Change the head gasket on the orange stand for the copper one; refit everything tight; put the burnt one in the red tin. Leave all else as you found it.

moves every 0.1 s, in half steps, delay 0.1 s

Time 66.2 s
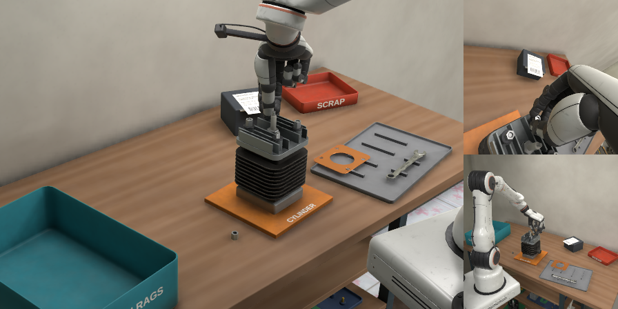C529 R524673610501600499495501600002t522554676i534578678m508576677r486559581l469559573e612562531

R504490499t499498500i500502500m500503500
R502486500500500502500t500497500i500502500m500503500
R502486500500512500500i500503500m500503500
R502490500498544500500m500503500r500500502l501500502
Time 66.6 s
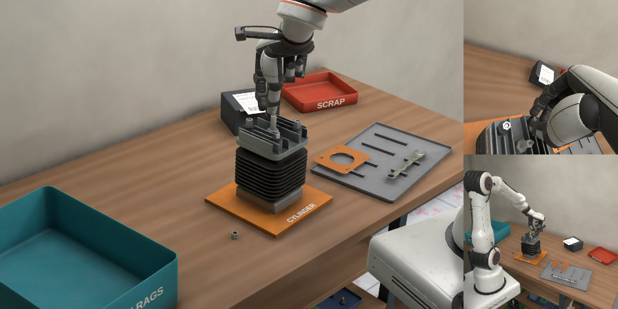C529 R525671610500600500485500599007t522551676i534581678m508579677r486558581l469559573e614562530

R500496500498574500500t500499500i500502500m500503501r500500505l500500504
R498500500500590498500t499499500m500503501r500499505l500499505
R498500500500598498500r500499509l500500505
R498500500498602498500l502497505
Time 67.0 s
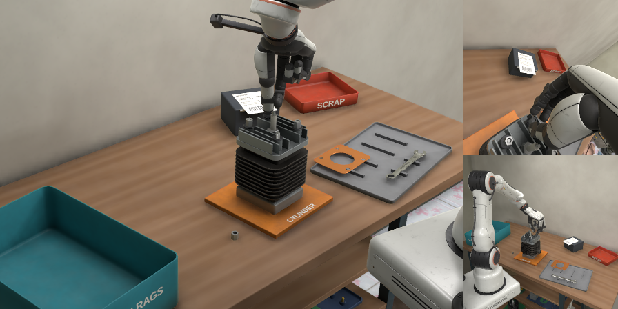C529 R524670611499600500532501595011t522550676i534583678m508582678r486558585l468558577e603564534

R500500502498610498500r500500506l502498504
R500500502497608496500l501498504
R500500502496610499500
R503500504496608499500l500500502
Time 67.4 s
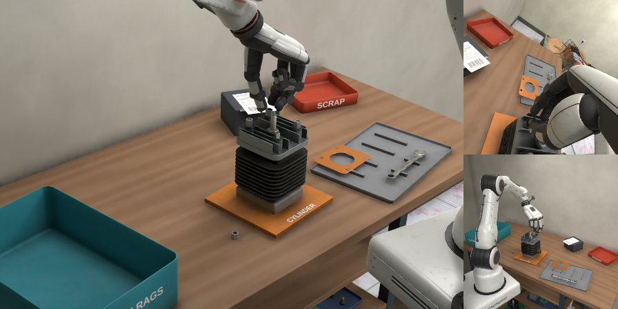C529 R524670611499600501594500534012t521549676i534583678m508584678r486557593l470556583e580575548

R505500503496608499500
R503500504498610500500
R503498504498606500500
R505498503496604501500
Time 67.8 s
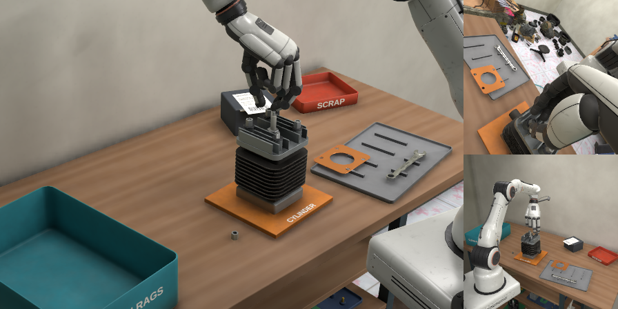C529 R524669611500600501590500456012t521549676i534583678m508584678r486557593l470556584e573585562

R507498503496602503500
R506498501498594502500
R506496499498586502500t500501500i499497500m501498500
R504510499499564504500t500504500i499494500m501495500
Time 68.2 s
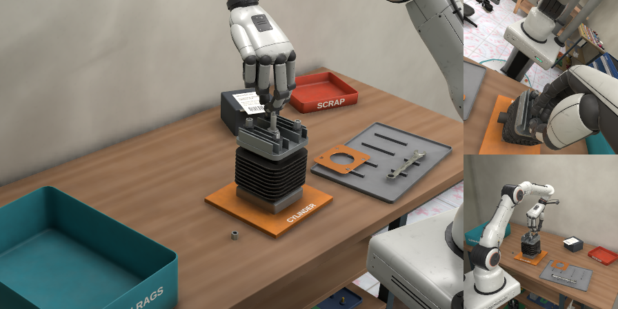C529 R524669612501600500544500410012t521549676i534583678m508583678r486557593l470556584e577586568

R504524501499534504500i500494500m500495500
R502520500499514504500t500504500i500494499m500495500
Rt500504500i500495499m499500500
R504500501t500503499i499498499m500498499
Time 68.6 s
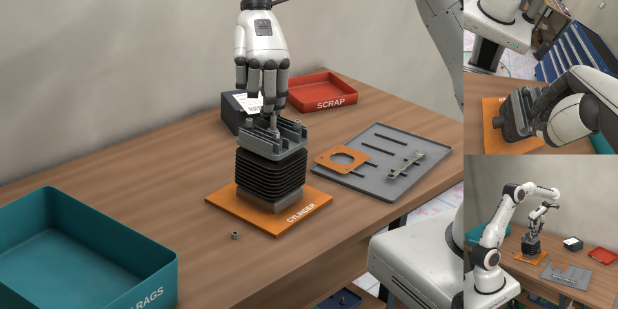C529 R524673612500600499513499401004t521552677i534577678m509579678r486557593l470556584e581584569

Rt500506498i499497499m500497498r499500496l500500497
Rt501507498i499496499m500496498l501501496
Rt501507498m500495498r500500496
R504498499500492500500i499495498r500500496l501501496
